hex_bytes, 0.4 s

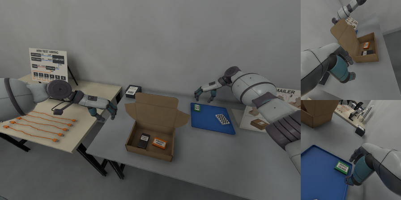R 411 557 633, 0 100 0, -95 0 30, 62, tips 22 16 153, 30 99 155, 6 99 155. L -242 478 391, 13 99 3, -95 13 -27, 32, tips 21 -32 153, 30 -84 155, 6 -85 154. Base. Camera 655, 0 66 75, 100 0 0

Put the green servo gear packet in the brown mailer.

8988C49227C28127F27A8800800800800800800800800800800800800800800800BD2800800800800800800800800800800800800
